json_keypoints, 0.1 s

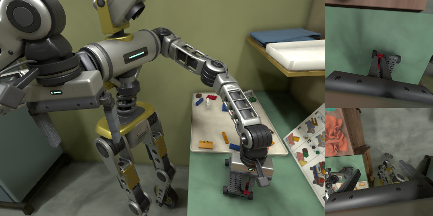R 289 -340 401, 0 0 -100, -81 -59 0, 110. L 531 -13 56, 0 0 -100, -95 -30 0, 8. Base. Camera 587 -455 609, -56 66 -51, 80 60 -10
{"right": {"points": [289.5, -339.7, 520.8, 342.1, -302.1, 400.6, 236.6, -378.1, 401.0]}, "left": {"points": [530.2, -13.3, 176.0, 517.2, -17.7, 56.0, 544.1, -9.1, 56.1]}, "base": [0.0, 0.0, 0.000]}

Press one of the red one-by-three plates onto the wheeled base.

{"left": {"points": [532.0, -12.4, 173.0, 522.9, -15.6, 53.0, 542.0, -9.5, 53.1]}}
